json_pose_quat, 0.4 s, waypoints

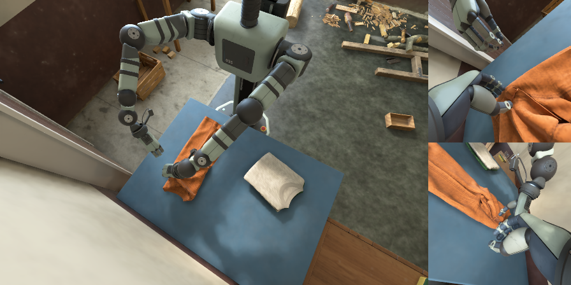R 597 -133 912, 3 5 -100, 31 95 6, 12, tips 13 27 104, 18 52 105, 3 51 105, -11 52 102. L 643 -25 870, -1 2 -100, -36 93 3, 25, tips 12 -21 104, 18 -59 105, 3 -58 105, -10 -59 102. Base. Camera 714 271 1748, -30 -23 -93, -52 86 -5
{"right": {"position": [0.597, -0.133, 0.912], "rotation": [0.011, 0.156, 0.987, 0.027], "gripper": 0.012, "thumb": [0.013, 0.027, 0.104], "index": [0.018, 0.052, 0.105], "middle": [0.003, 0.051, 0.105], "ring": [-0.011, 0.052, 0.102]}, "left": {"position": [0.643, -0.025, 0.870], "rotation": [0.005, 0.185, -0.983, -0.013], "gripper": 0.025, "thumb": [0.012, -0.021, 0.104], "index": [0.018, -0.059, 0.105], "middle": [0.003, -0.058, 0.105], "ring": [-0.010, -0.059, 0.102]}, "base": [0.000, 0.000, 0.000]}

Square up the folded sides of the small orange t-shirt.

{"right": {"position": [0.596, -0.133, 0.912], "index": [0.018, 0.052, 0.106], "middle": [0.003, 0.051, 0.106], "ring": [-0.011, 0.053, 0.102]}, "left": {"position": [0.638, -0.019, 0.900], "rotation": [0.001, 0.170, -0.985, -0.001], "gripper": 0.026, "thumb": [0.013, -0.021, 0.104], "middle": [0.003, -0.059, 0.105]}}
